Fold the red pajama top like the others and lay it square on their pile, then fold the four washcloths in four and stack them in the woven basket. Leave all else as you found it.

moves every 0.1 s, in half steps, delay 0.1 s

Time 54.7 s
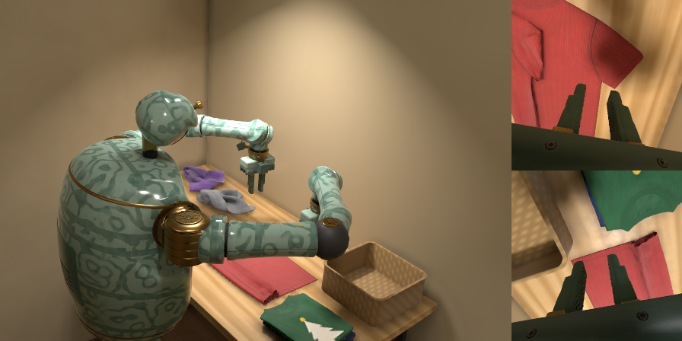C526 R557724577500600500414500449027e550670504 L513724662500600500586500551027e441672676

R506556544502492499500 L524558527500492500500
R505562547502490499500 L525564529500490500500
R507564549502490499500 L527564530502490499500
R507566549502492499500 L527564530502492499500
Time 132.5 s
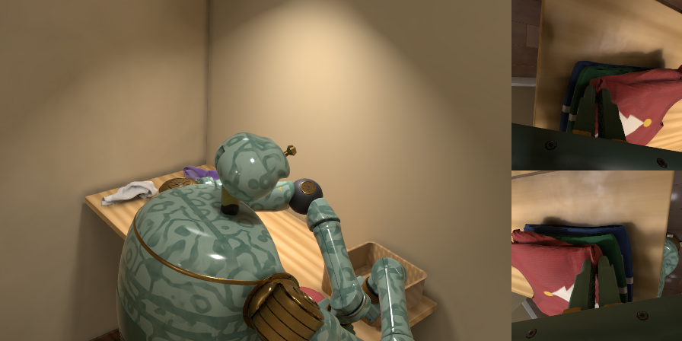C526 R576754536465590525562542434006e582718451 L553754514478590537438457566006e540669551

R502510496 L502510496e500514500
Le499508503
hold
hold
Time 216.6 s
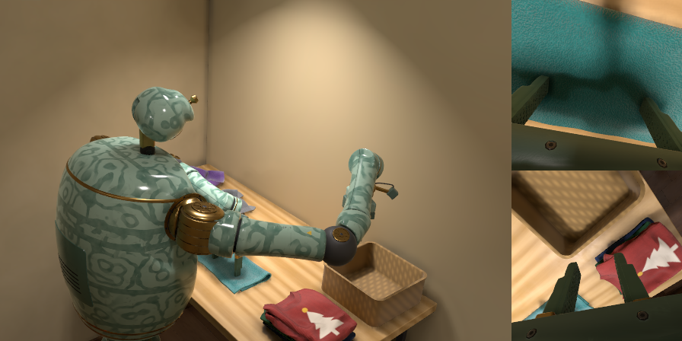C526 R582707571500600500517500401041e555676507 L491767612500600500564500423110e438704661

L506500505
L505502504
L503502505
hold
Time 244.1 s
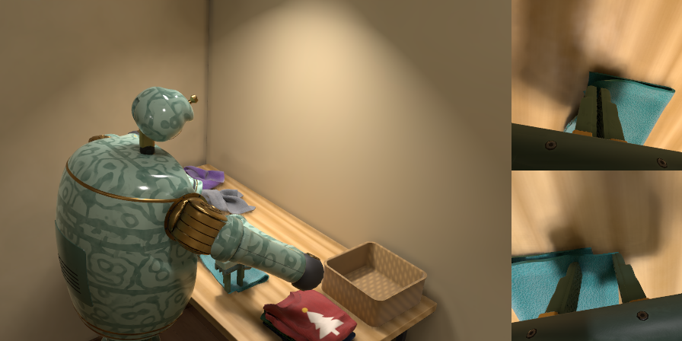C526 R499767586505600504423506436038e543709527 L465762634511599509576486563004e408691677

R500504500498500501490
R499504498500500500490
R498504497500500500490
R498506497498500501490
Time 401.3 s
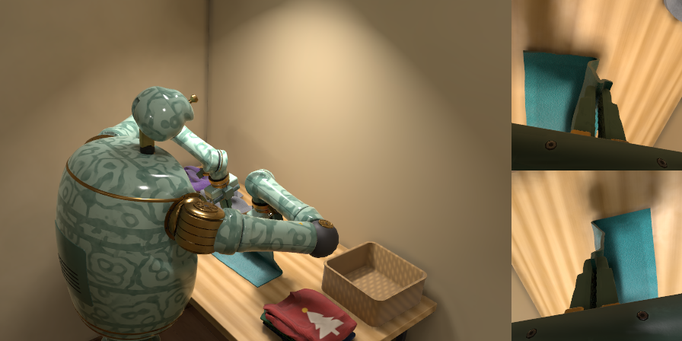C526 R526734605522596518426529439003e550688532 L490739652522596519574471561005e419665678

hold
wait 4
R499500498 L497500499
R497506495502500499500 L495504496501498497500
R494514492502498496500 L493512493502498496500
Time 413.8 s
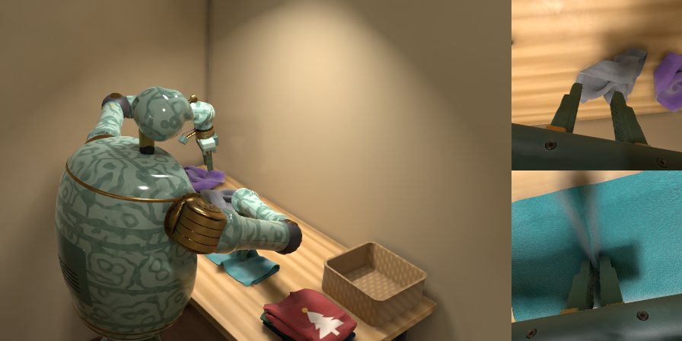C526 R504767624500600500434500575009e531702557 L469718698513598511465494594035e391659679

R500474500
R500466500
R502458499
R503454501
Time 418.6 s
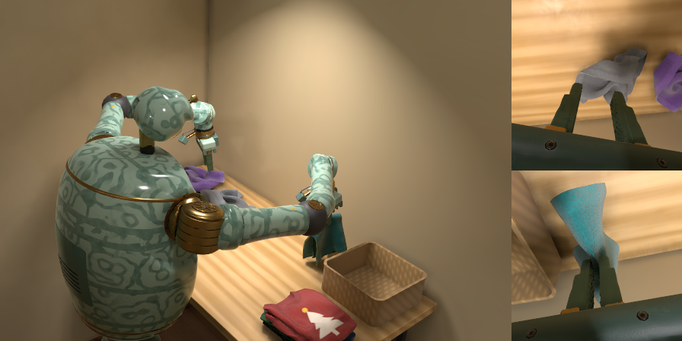C526 R572730627519597515436500577008e544682548 L469718698513599511466494594035e391659679

hold
hold
hold
R504500495501500502500
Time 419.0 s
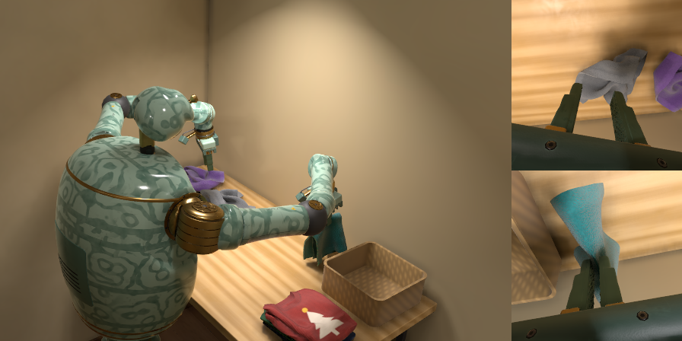C526 R572730627519597515436500577008e544682548 L469718698513599511466494594035e391659679

R509500492
R512502489503500501500
R513504487504500502500
R514506485502498503500
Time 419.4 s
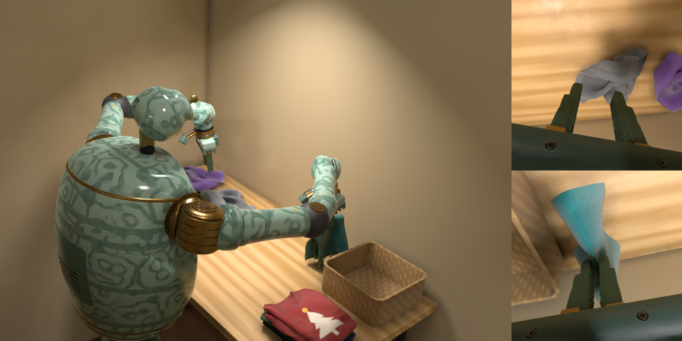C526 R574730625518597517436499577008e545683546 L469718698513599511466494594035e391659679

R518506483502498503500
R521506481503500505500
R521506478505500504500
R525506476505498504500
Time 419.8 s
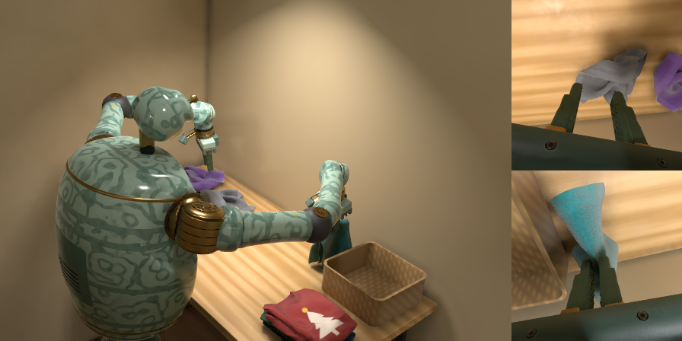C526 R578732621514597519436495576008e547684543 L469718698513599511466494594035e391659679

R526508475505498507500
R527508472505500507500
R527506472505500504500
R527506472504498502500
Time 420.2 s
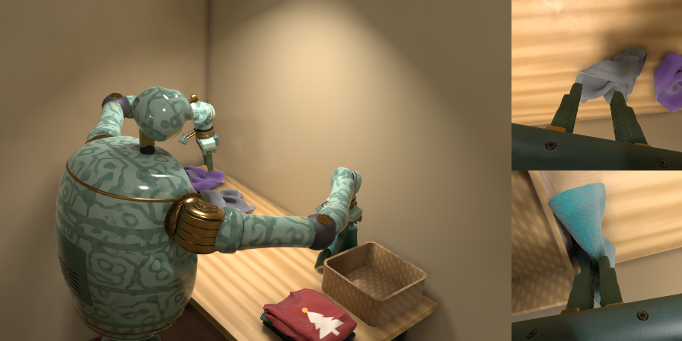C526 R584734616510597523435489575008e549686537 L469718698513599511466494594035e391659679

R526506470502498503500
R529506471503498505500
R529506471503500505500
R526508470502500503500
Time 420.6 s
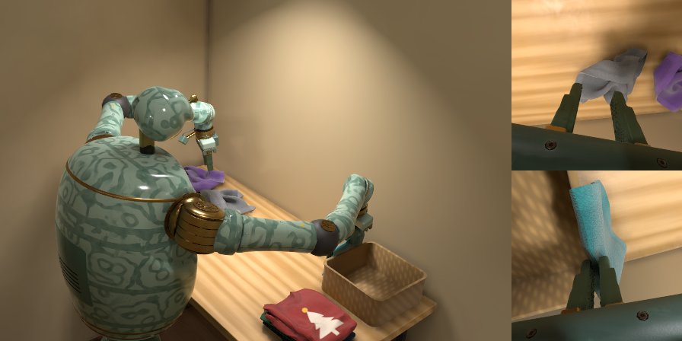C526 R590736609507597525434485574008e550687533 L469718698513599511465494594035e391659679

R526512470501498502500
R527514469
R529514471
R527516472498498501500
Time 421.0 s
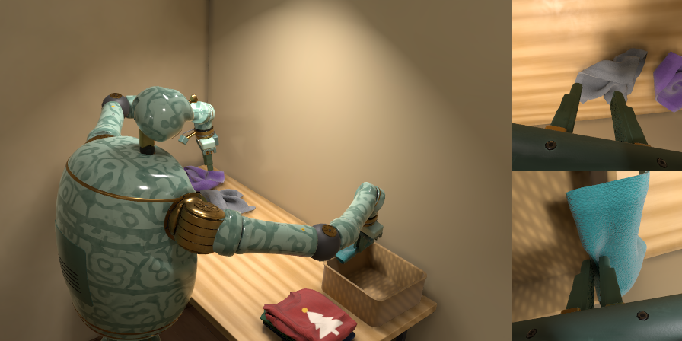C526 R596739603505596526434483573008e551688529 L469718698513598511465494594035e391659679

R524520471497498499500
R522520473
R524520471496500498500
R524522471495498496500
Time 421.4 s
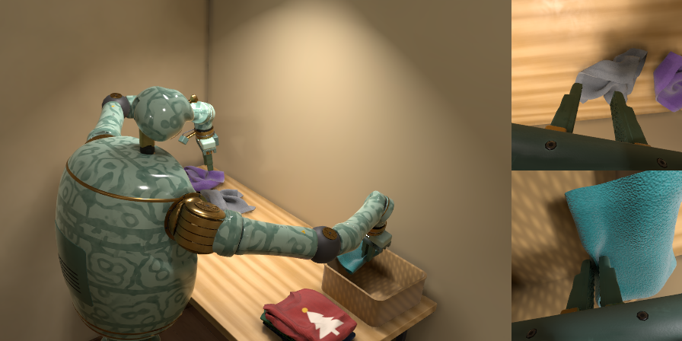C526 R601743597504597525433484573008e551689528 L469718698513598511466494594035e391659679

R522524473495498496500
R522526473494500495500
R522524473495502493500
R521524474495500493500
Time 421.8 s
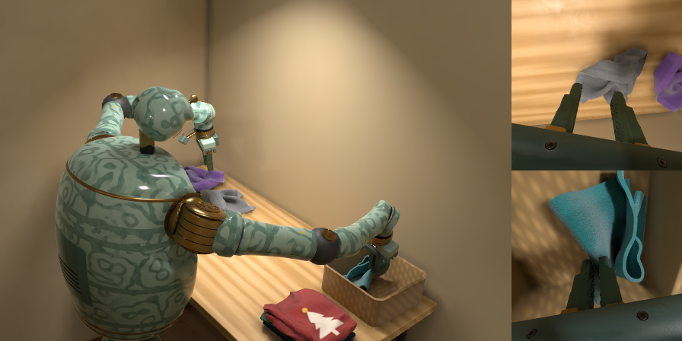C526 R606749590507598521432490573008e550690528 L469718698513599511466494594035e391659679

R522522473494500495500
R522520475494500495500
R519518478494500495500
R517516479494500495500
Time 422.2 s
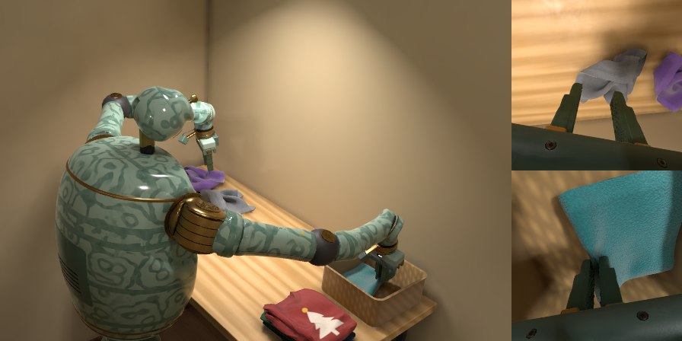C526 R611754585511598517432495573008e550692529 L469718698513598511466494594035e391659679

R515514480495500496500
R515512483497500495500
R513510487497500495500
R511508488
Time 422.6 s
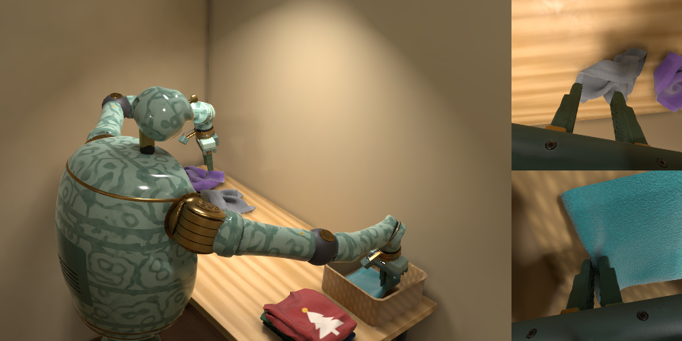C526 R615758581514598513432500573008e549692530 L469718698513598511466494594035e391659679

R508504490498500497500
R504502495
hold
hold
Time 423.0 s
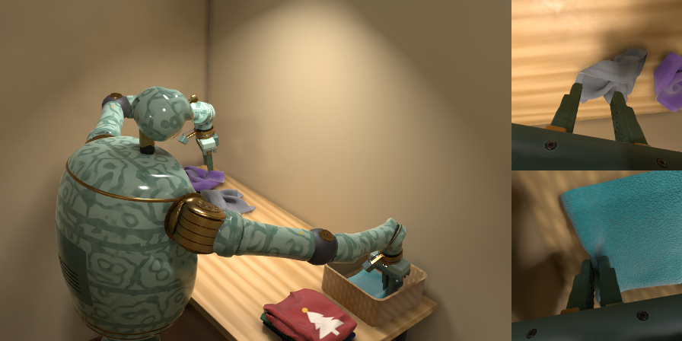C526 R616759579515598512432501573008e549693531 L469718698513598511466494594035e391659679

hold
R499498498500500500522 L501500502500506500500
L505502504501510502500
L508502504504512502500
R500498500 L508502504504514502500
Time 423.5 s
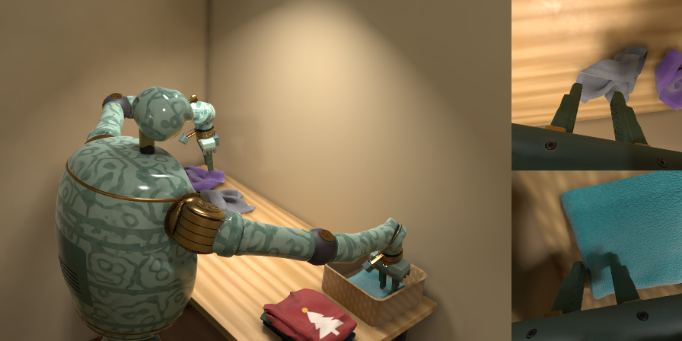C526 R616759579515598512432501573030e549693531 L470718698513599511469493595035e392659679

R500496500 L509504506504518502500
R500494500 L512504507504520502500
R500492500 L513504508504520502500
R499490498499500503500 L513504508506522501500
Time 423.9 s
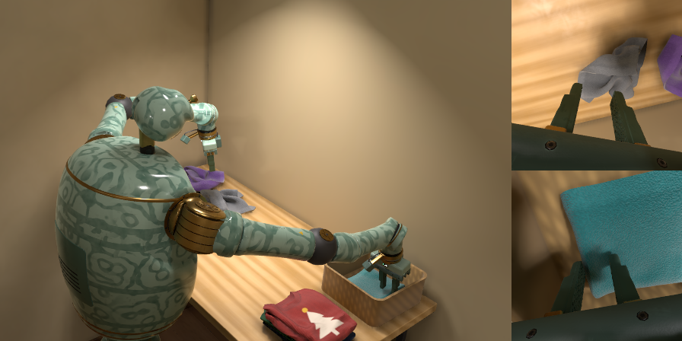C526 R616758579515598512432501573030e549692531 L472719700513598512482490598035e394660680

R499488498 L516506509507526503500
R497488499 L517508510507528503500e520496501
R499488498 L517508510507530503500e517498500
R498488497 L518508509508532504500e520506501
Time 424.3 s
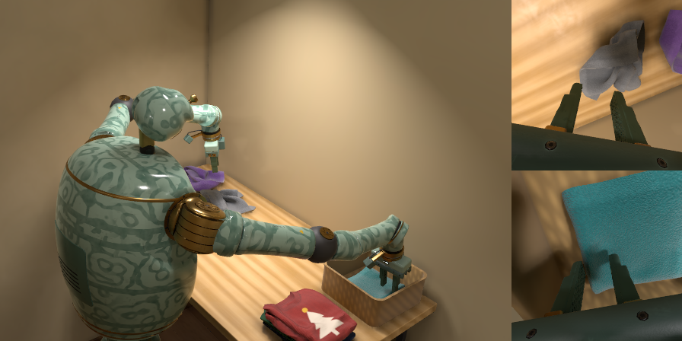C526 R616756579514598512432501573030e550691531 L476721702513598514502485599035e398661680

R498484497 L518510509508532504500
R499484498 L518510509508534504500
R499482498498502501500 L520510508508534504500
R498482497 L520512508508534504500
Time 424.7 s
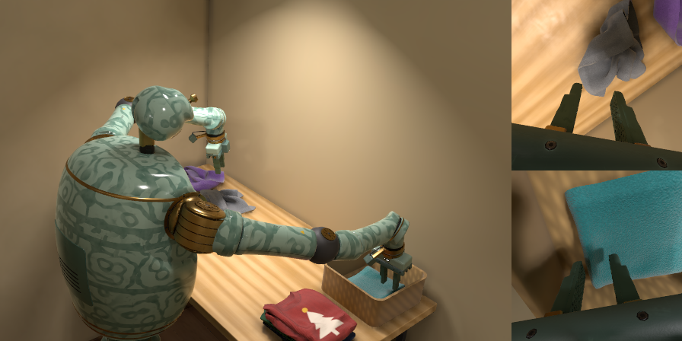C526 R616753579514598512432501573030e550690529 L480723704514598516527480594035e402662680

R496480498 L517514508508534504500
R496480498 L517510508508532504500
R498480497 L517512508509530506500
R498480497499500503500 L519514506507528507500
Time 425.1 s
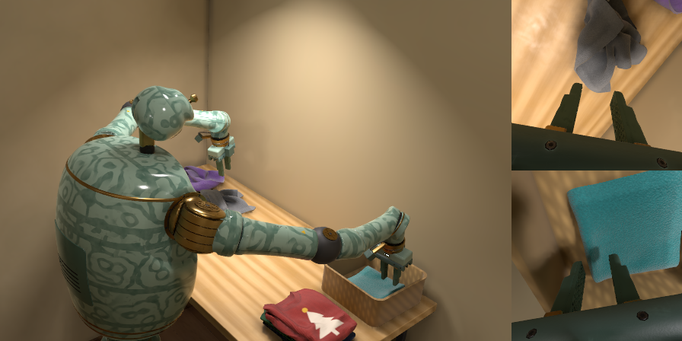C526 R615749578514598511433501574030e551689527 L485726706515597518551477583035e406665680

R496482498 L518514505507526507500
R496482498498498501500 L518514505507528507500
R495480496498496501500 L518516502507528507500
R493480497498496501500 L518518502507526507500
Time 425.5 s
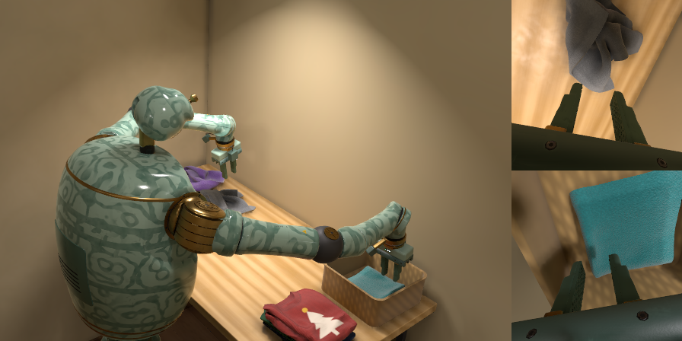C526 R615745578513599511432501573030e552687526 L489730708513597521569476568035e412667679

R493482497498496501500 L517516503507526507500
R493480497498496501500e507488493 L518516502507528507500
R492480498498496501500 L518518502507528507500
R491482497497496502500 L517518500507528507500
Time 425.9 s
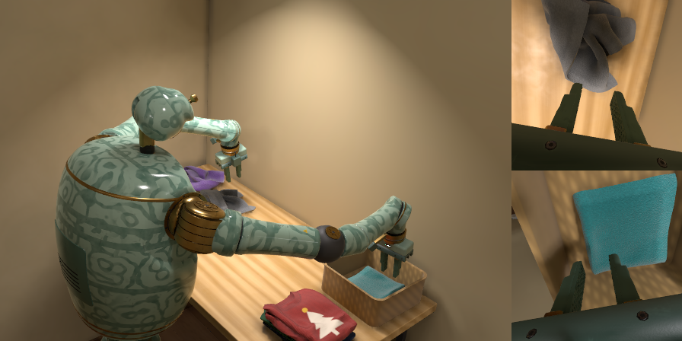C526 R614741577512599510430501571030e553686524 L493734708512596523583477550035e417670678

R490480500497496502500 L516518501508528509500
R488480501498496501500 L516518501508528509500
R487482499499496503500 L516516501507526507500
R489482498499496503500 L516518501507526507500
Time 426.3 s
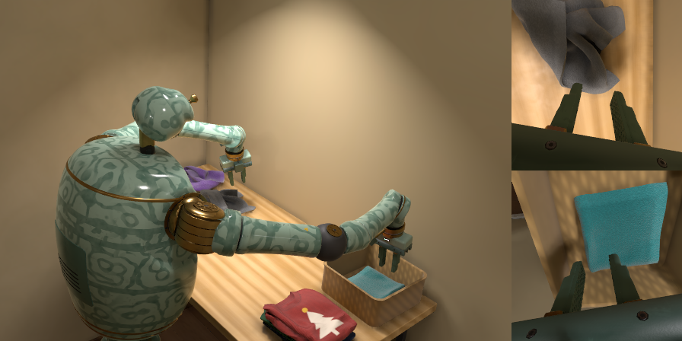C526 R612737577510599508428502569030e553684523 L497738709511596526594481529035e422673677

R487482499498496501500 L514518503507526507500
R486484497497496502500 L511518502505522507500e518504495
R486484497497496502500 L510518500505520507500
R486482500498496501500 L511518502505520507500
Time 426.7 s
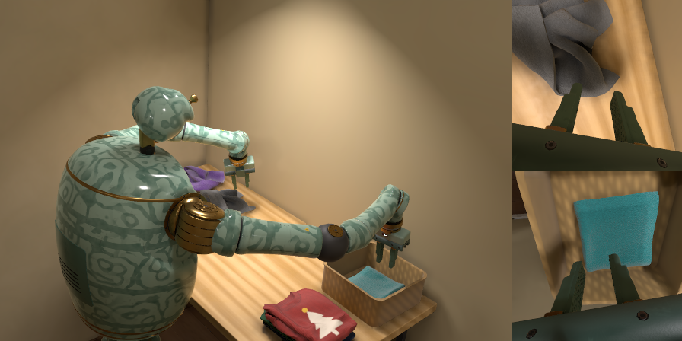C526 R609733577509599507425502567030e554683521 L500743709511595529598485510035e426675676

R484484499498494501500 L510518500505518507500
R483486497497492502500 L510516500505516507500
R482486498496492505500 L508516502505516507500
R482486498496490505500 L507516500505516507500
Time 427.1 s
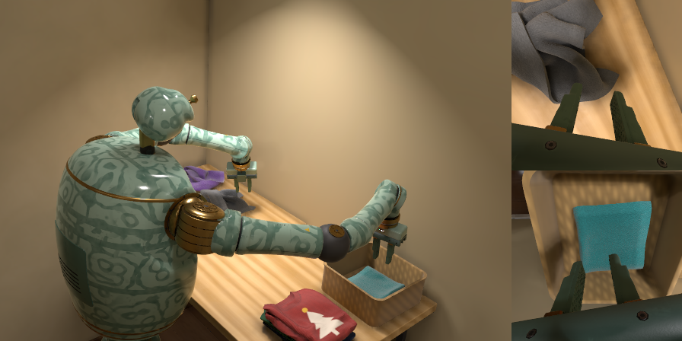C526 R606730577507600506422502563030e554682519 L503747710510595530599491496035e430678674

R478486500498490504500 L506516501503514505500
R477486499497492502500 L506514501503514505500
R477488499495492503500 L504512499503512505500
R477490499496492505500 L504510499502510503500
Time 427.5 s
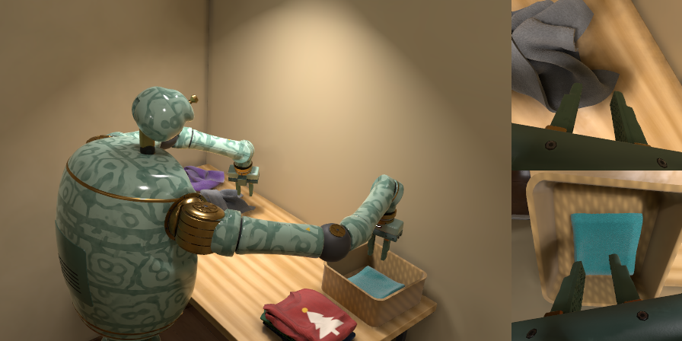C526 R601727577504600504418501558030e554681518 L505750710509594532599496484035e432680673

R479490497498492504500 L504510502502510503500
R482490498498492501500 L503508501502510503500
R482492498497494502500 L502506499501508502500
R483492500498494504500 L502504499501506502500
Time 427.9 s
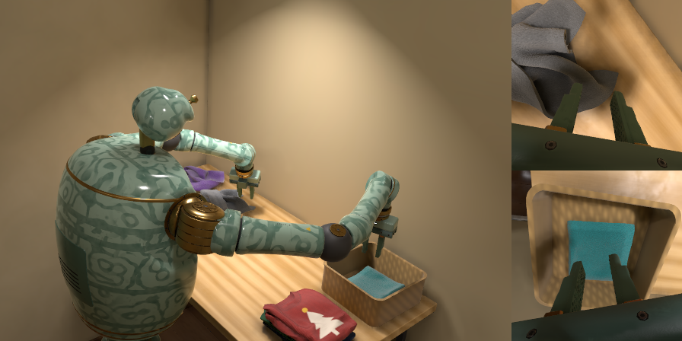C526 R597725577502600502415501552030e555680517 L506753710509594533597499476035e434682671

R484492501499494503500
R484494499498496501500 L500500500
R487496499498498501500
R490496500498498501500
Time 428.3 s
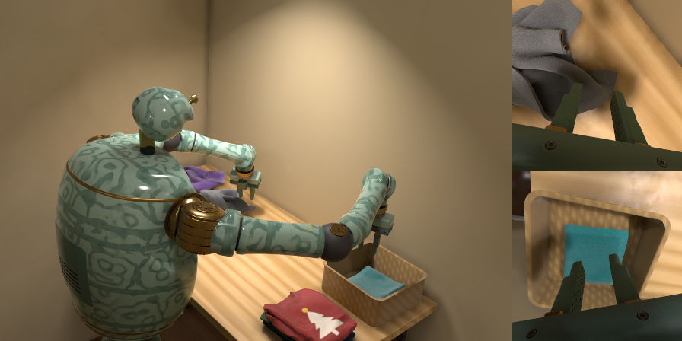C526 R594723577500600500413500549030e555680516 L506754710509594533596500473035e435682671

hold
hold
hold
L499508503501500502497
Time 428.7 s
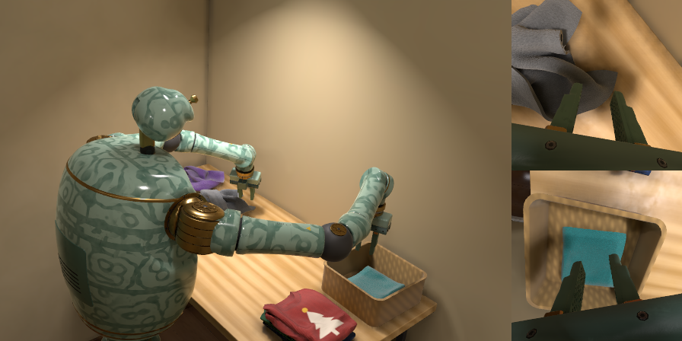C526 R593723577500600500412500548030e555679516 L506754710509594533596500473035e435682671

L499516506502502503500
L500522507502504506500
L502526511503504508500
L502528511505504507500
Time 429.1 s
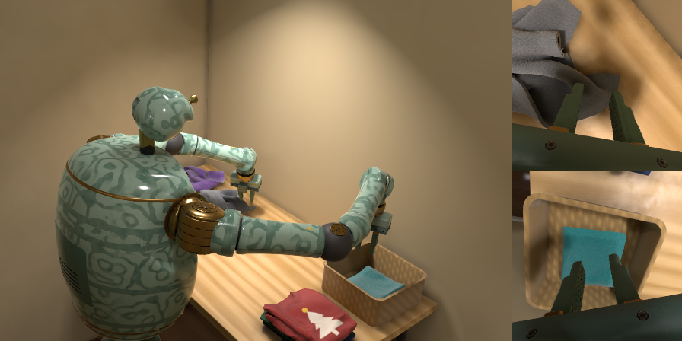C526 R593723577500600500412500548030e555679516 L506758712507594534596504472032e437685669

L502528511503504505500
L502524511503504505500
L500518507
L499508503501502502500
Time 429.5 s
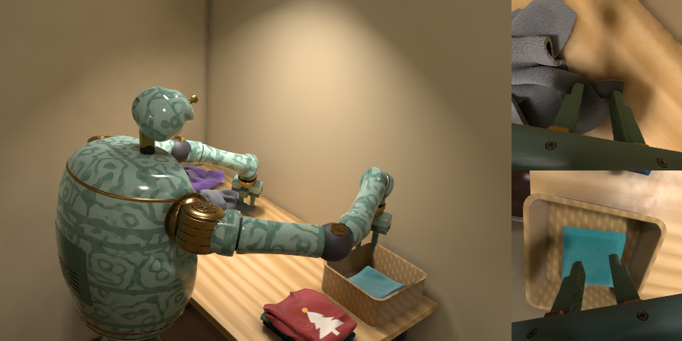C526 R593723577500600500412500548030e555679516 L507764714503593536595508469032e443689664

hold
hold
hold
hold
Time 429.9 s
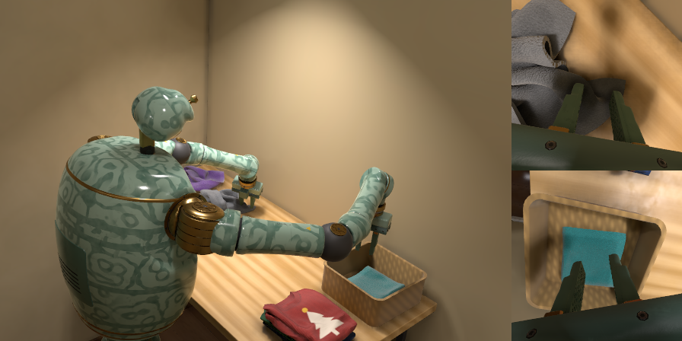C526 R593723577500600500412500548030e555679516 L507765714503593536594509468032e444690663

L498502501
L499504503
L501506502
L500504500
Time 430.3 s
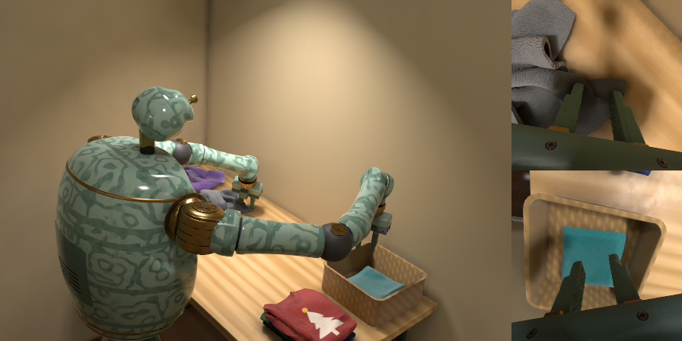C526 R593723577500600500412500548030e555679516 L507765715503593536594509469032e444691663

L500502500
L499504503
hold
hold
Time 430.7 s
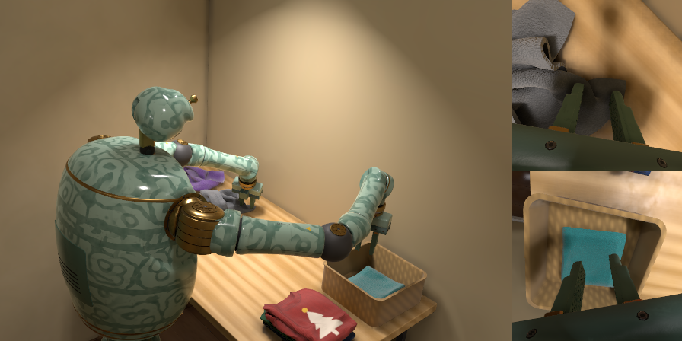C526 R593723577500600500412500548030e555679516 L507766715503593536594509469032e445691662

L500504500
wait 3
L498504501500500500490
L498504501500500500490
L498506501500500500490
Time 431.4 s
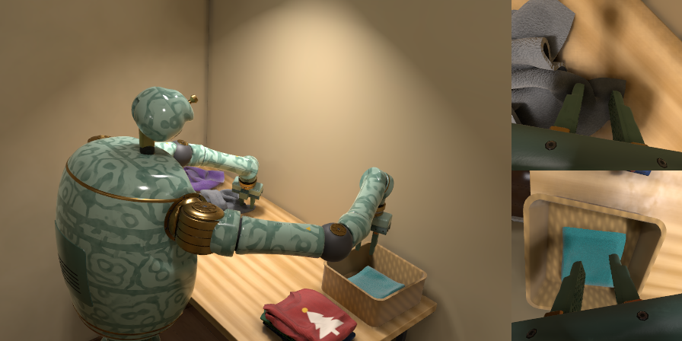C526 R592723577500600500412500548030e555679516 L507766715503593536595509469023e446691662

L500504500500500500490
L500504500500500500490
L500506500500500500493
L499506498499500498494
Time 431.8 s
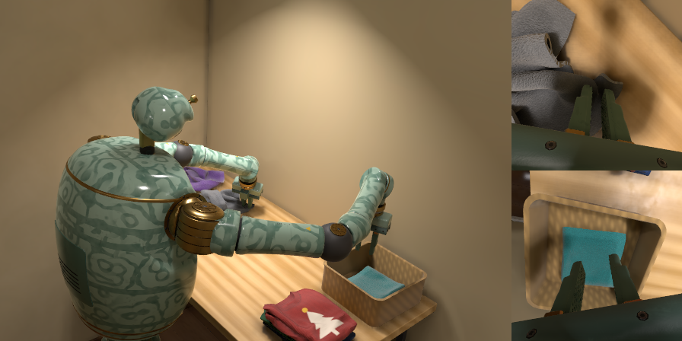C526 R592723577500600500412500548030e555679516 L507766716503593537595510469006e446692661

hold
hold
L499506498500500500500
L500506500500500500490
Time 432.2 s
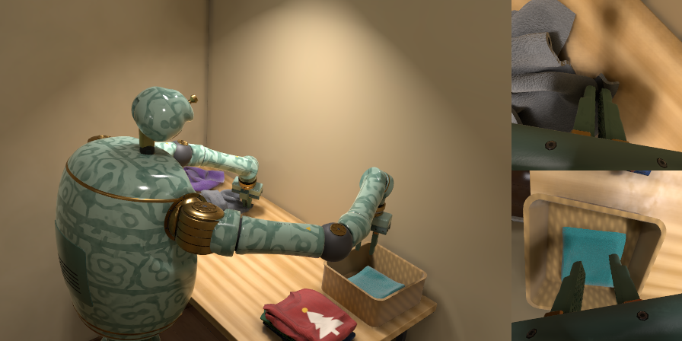C526 R592723577500600500412500548030e555679516 L507766715503593537595509469006e446691662

hold
hold
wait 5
R494496499503494501500 L501496497499502498500
R490492500506490501500 L498484494499502496500
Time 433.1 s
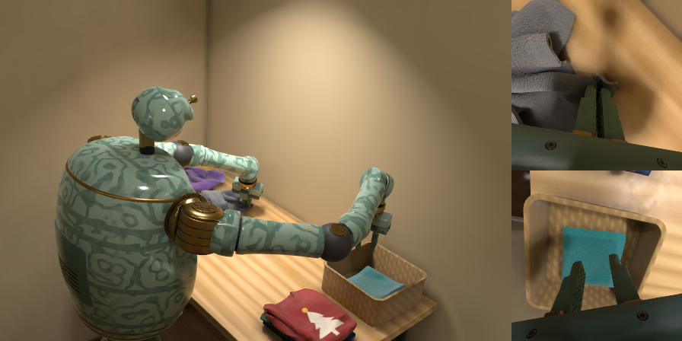C526 R592723577500600500412500548030e555679516 L507766716503593537595509469004e446692662

R486490500507488500500 L497472492500502493500
R483488500508486502500 L498462489500502493500
R480486499510484500500 L497456485500502493500
R478486500513482501500 L497450485500502493500
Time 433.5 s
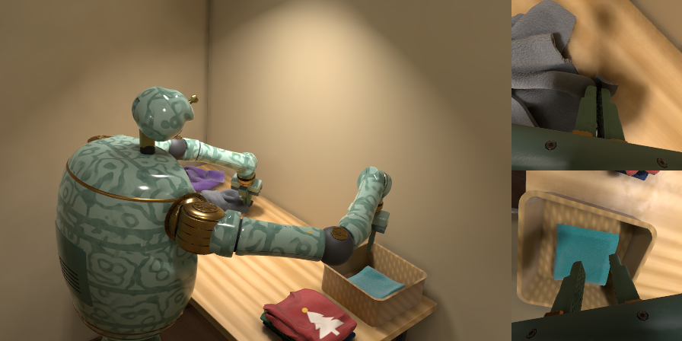C526 R590721577499600505408497540030e555680512 L507761714507593537594505467004e439687668

R475484502514480503500 L498444482500506493500
R473484504514478503500 L498440479500508493500
R471484508514478503500 L498436475503512493500e463460520
R470484509515478504500 L498432472504516495500
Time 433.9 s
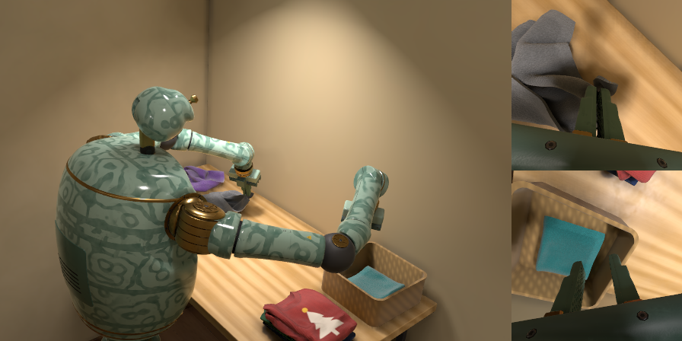C526 R585718578497599515403493525030e555681506 L506749710514592537593500463004e430681673

R466484511516478506500 L497430468505520497500
R467486513516478506500 L499430467505520497500
R467486513516478506500 L501430466505520497500
R466486514516478506500 L500430464505520497500
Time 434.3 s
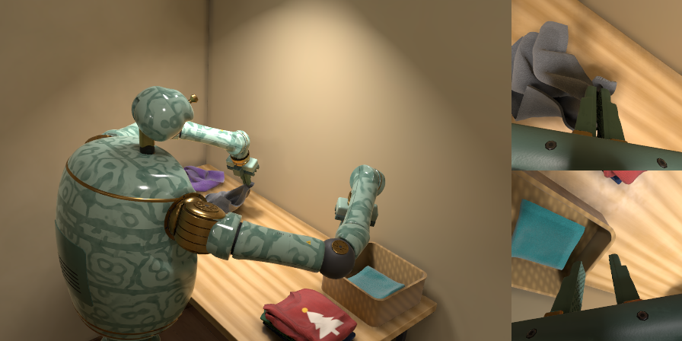C526 R578715580490596525401488507030e554682503 L506733703523590538587499451004e422672677

R467486513516478506500 L500430461506520498500
R469488511518478505500 L501432463505520497500
R470490513518480505500 L503432462505520497500
R469490511517482508500 L503432462503522498500
